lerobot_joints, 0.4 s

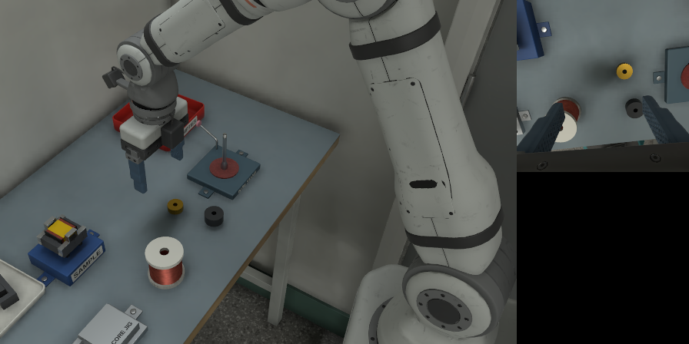R joints 15 25 109 -1 45 -1, 540 -127 149, 1 -1 -100, -22 -98 1, 85. Torso joints 484. Base. Camera 188 480 821, 20 -69 -70, -94 -33 5
{"j1.pos": 14.6, "j2.pos": 24.5, "j3.pos": 109.4, "j4.pos": -0.7, "j5.pos": 45.4, "j6.pos": -1.4, "grip.pos": 77, "t1.pos": 483.5, "forward.pos": 0.0, "left.pos": 0.0, "turn_left.pos": 0.0}

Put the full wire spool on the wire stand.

{"j1.pos": 5.1, "j2.pos": 21.0, "j3.pos": 121.0, "j4.pos": -0.2, "j5.pos": 38.0, "j6.pos": 6.9, "grip.pos": 77, "t1.pos": 483.5, "forward.pos": 0.1, "left.pos": 0.0, "turn_left.pos": 0.0}
